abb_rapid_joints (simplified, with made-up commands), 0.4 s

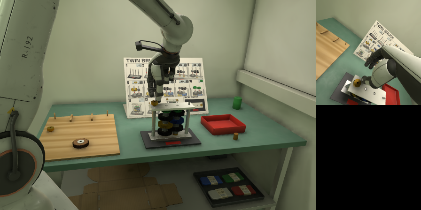R joints -7 16 99 25 54 -87, 635 189 172, 1 0 -100, 55 84 0, 39, tips 21 36 177, 34 96 178, 9 97 178, -14 59 90, -31 56 81. Torso joints 470. Base. Camera 8 -399 459, 69 63 -36, 69 -72 5
MoveAbsJ [-7.1,15.5,99.4,25.3,53.7,-87.4], v10, fine, tool0;
g_MoveTo 39.0;
Set_thumb [20.6,36.3,176.5];
Set_index [33.7,96.5,178.1];
Set_middle [9.2,96.6,177.6];
Set_ring [-14.5,58.6,90.1];
Set_little [-31.1,56.4,81.3];
Set_torso [470.5];
Set_base [0.0,0.0,0.0];

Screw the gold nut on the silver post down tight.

MoveAbsJ [-6.9,14.7,100.6,25.9,53.6,-88.0], v20, fine, tool0;
g_MoveTo 39.8;
Set_thumb [21.2,36.0,176.5];
Set_index [33.7,96.8,178.0];
Set_middle [9.1,96.7,177.5];
Set_ring [-14.4,57.2,93.8];
Set_little [-30.2,55.6,84.7];
Set_base [0.1,0.1,0.0];
